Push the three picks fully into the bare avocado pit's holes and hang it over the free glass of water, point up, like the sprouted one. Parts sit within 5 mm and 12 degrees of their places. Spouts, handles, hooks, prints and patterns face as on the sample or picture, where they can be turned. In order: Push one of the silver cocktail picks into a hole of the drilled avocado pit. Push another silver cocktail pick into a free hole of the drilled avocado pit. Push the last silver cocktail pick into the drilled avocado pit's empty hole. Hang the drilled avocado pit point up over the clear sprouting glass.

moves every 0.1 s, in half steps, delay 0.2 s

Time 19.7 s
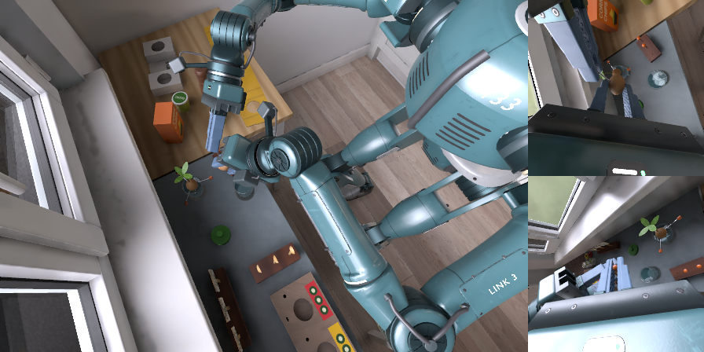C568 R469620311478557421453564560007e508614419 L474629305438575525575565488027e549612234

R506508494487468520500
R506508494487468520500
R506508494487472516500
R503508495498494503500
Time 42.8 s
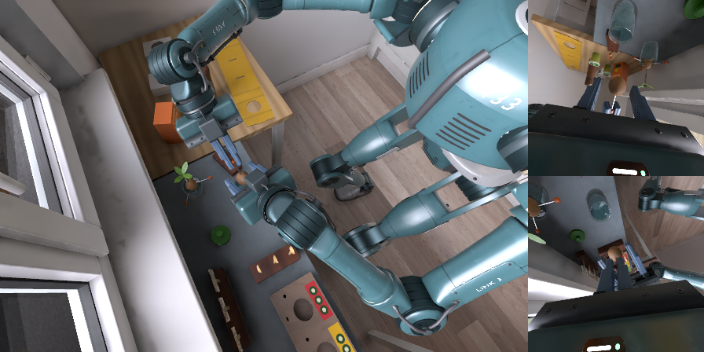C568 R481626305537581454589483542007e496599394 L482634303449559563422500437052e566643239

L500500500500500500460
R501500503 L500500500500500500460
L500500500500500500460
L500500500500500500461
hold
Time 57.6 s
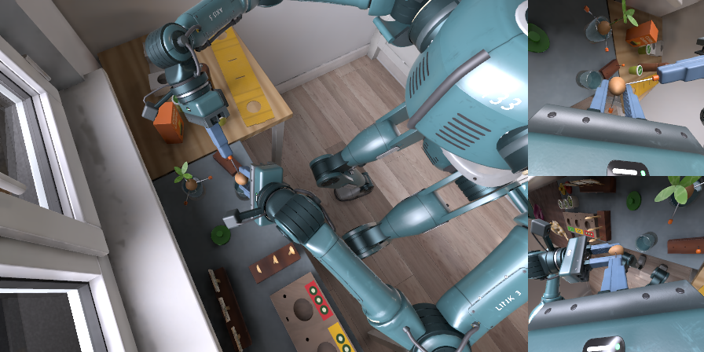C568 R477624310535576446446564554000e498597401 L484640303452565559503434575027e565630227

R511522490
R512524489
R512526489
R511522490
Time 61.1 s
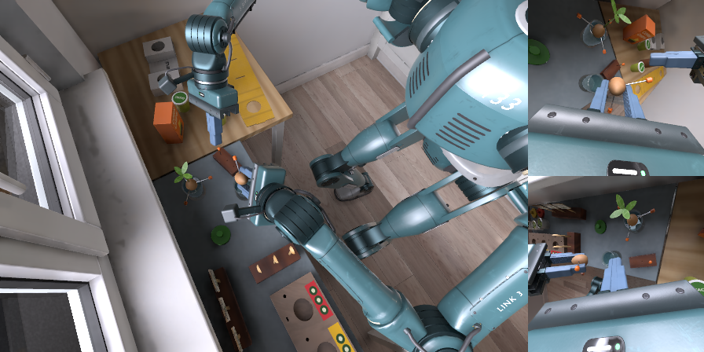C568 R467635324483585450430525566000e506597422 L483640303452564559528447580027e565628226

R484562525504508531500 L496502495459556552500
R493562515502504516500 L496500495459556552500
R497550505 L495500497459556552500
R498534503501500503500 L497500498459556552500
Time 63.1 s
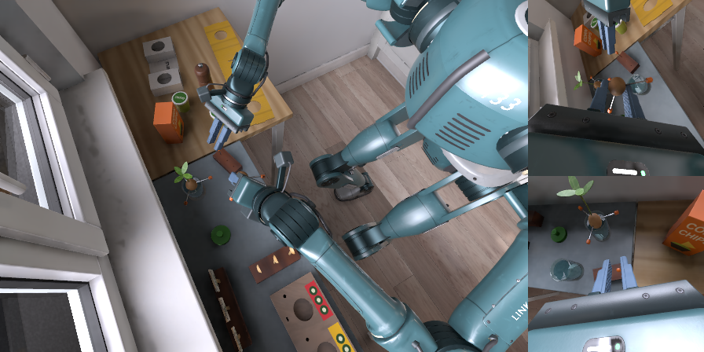C568 R462654332454577455431500572017e510603427 L481639302452564560574566488027e563620221

R500506500
R500518500
R500530500
R501538498
R501538498
R500530500
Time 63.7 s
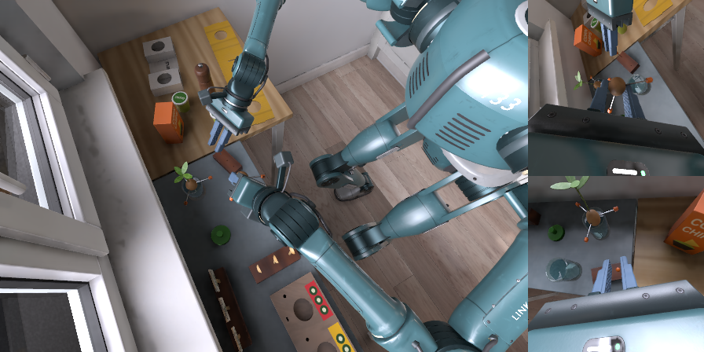C568 R462659332454577455431500572017e510605427 L481639302452564560574566488027e563620221

R500518500
R500508500
hold
hold
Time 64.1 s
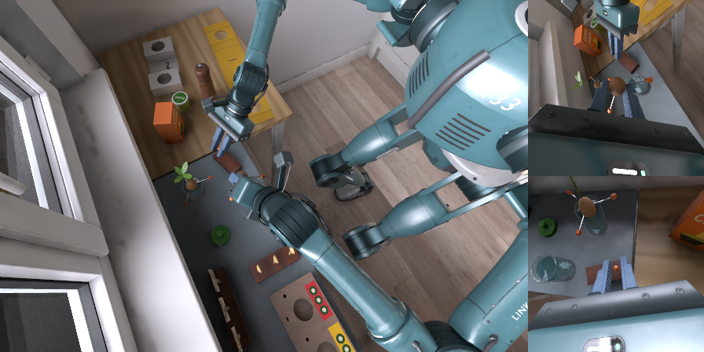C568 R462664332454577455431500572017e510607426 L481639302452564560574566488027e563620221

hold
R500500500500500500483
hold
hold
hold
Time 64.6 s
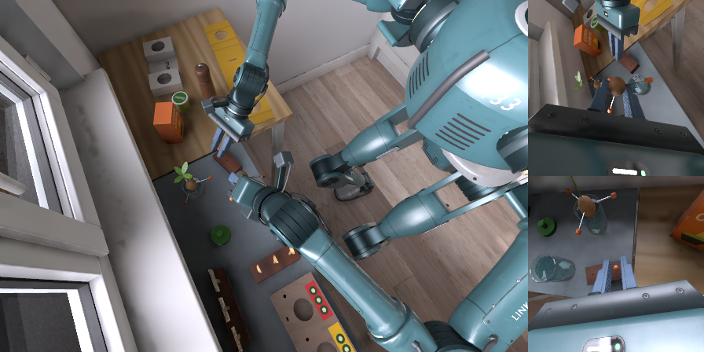C568 R462664332454577455431500572010e510607426 L481639302452564560574566488027e563620221

hold
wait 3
R500490500
R500476500
R501452496497500498500
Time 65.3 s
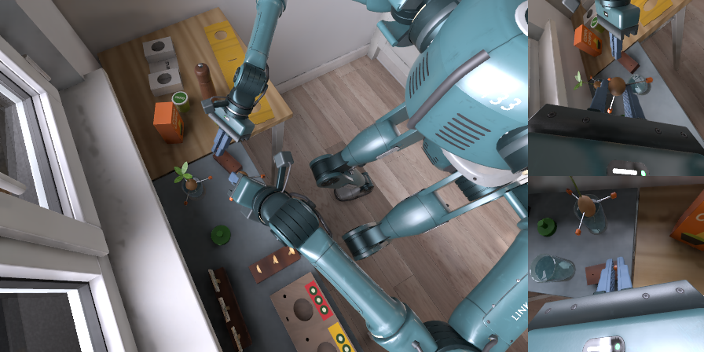C568 R462664332454577455431500572007e510607426 L481639302452564560574566488027e563620221

R504432491490500493500
R509412479481500485500
R516400468470502476500e500464507
R522396455460500469500
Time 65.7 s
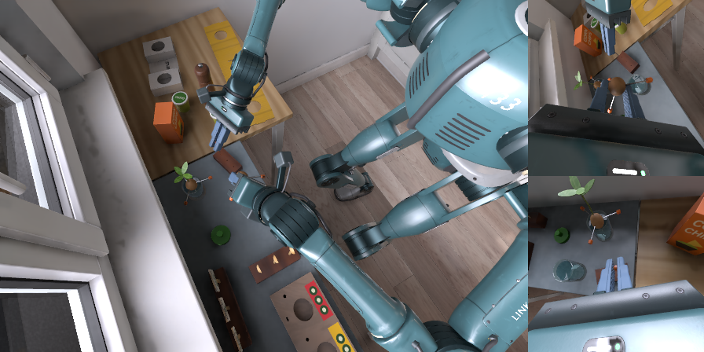C568 R463650330458575450431509572007e511603428 L481639302452564560574566488027e563620221

R525398447455500466500
R529408440452500464500
R532420440455500466500
R532452447466500475500
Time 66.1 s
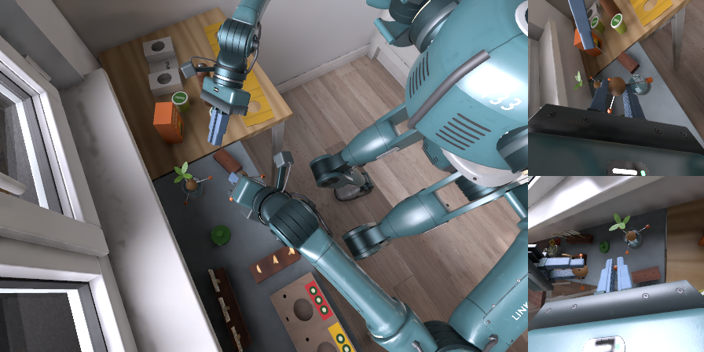C568 R469629319475564428438546563007e510598428 L481639302452564560574566488027e563619221

R528482456480500487500
R522504469492500495500
R515510481
hold
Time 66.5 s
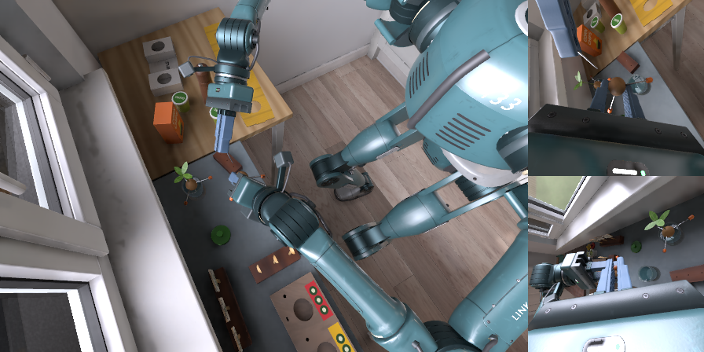C568 R474623310482554418444564554007e509600425 L481639302452564560574566488027e563619221

R501504498
hold
hold
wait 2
R501504498
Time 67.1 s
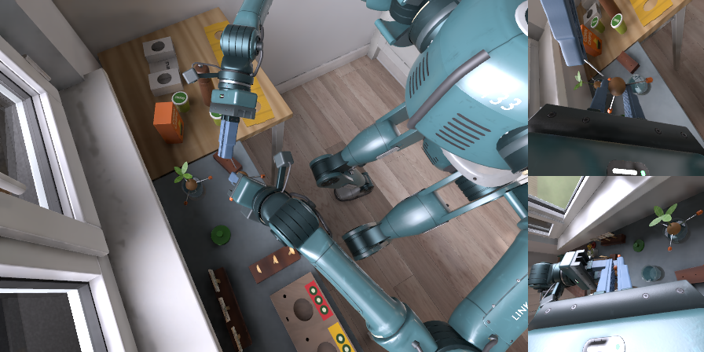C568 R475624308482554418444564554007e508601425 L481639302452564560574566488027e563619221

R504508498
R505510496
R505508496
R503506495
hold
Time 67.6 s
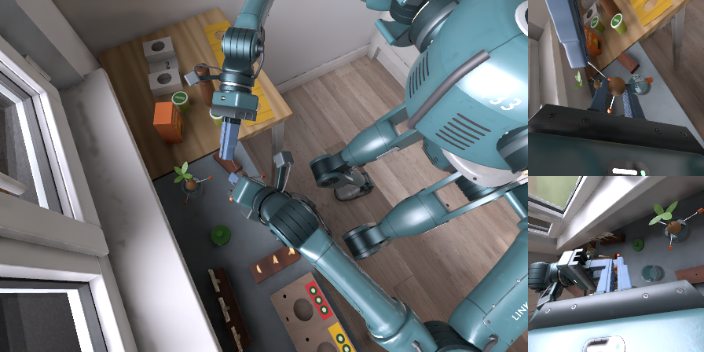C568 R476625308482554418444563554007e508601425 L481639302452564560574566488027e563619221

hold
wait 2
R501502498
R503504495
R506508494
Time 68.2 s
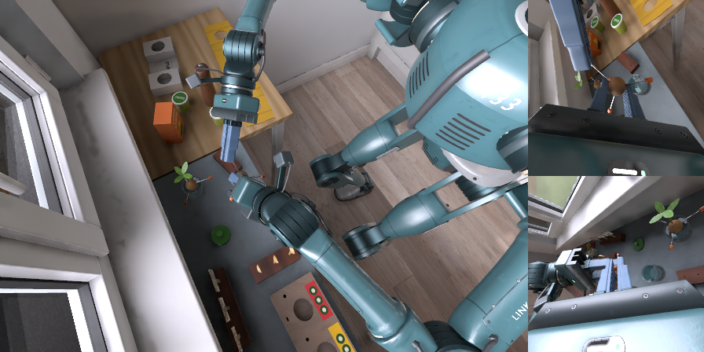C568 R476626307482554418444563554007e508602424 L481639302452564560574566488027e563619221

R506510494
R506514494
R507518493
R507520493
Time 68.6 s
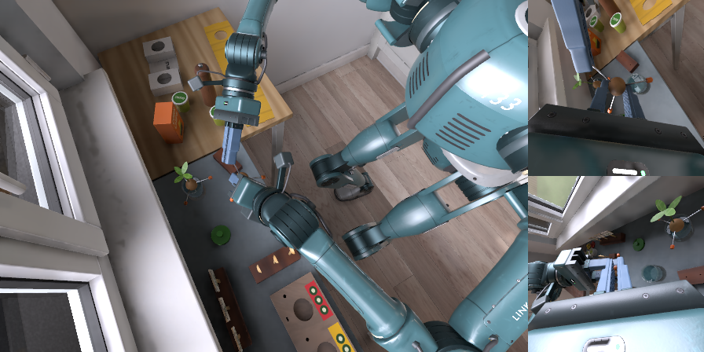C568 R477627307481553417444563554007e508602424 L481640301452565559574566488027e564620221

R509518494 L497490505
R508514495
R504506498
R502500501
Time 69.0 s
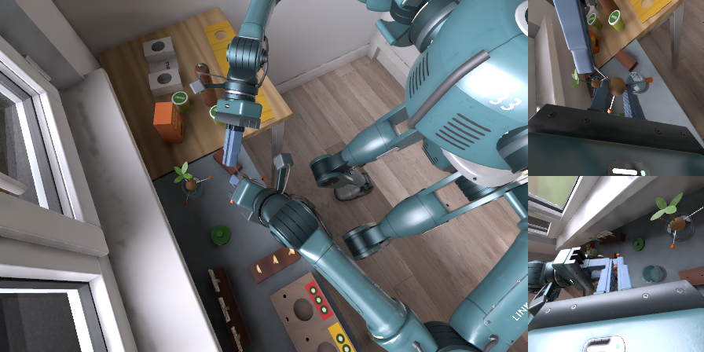C568 R477628306481553417444563553007e508603424 L482641301453566559575565487027e564620221

R499494502
R498492503501500498500
hold
hold
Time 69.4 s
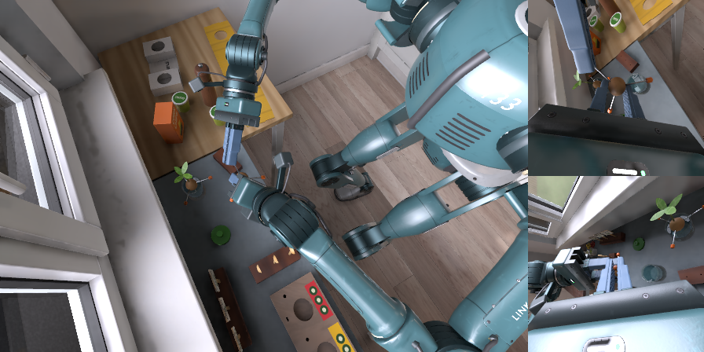C568 R477627307482554418445564554007e508602424 L481639302452564560574566488027e563619221

hold
R497496501
R496496502
hold
R499496502
hold
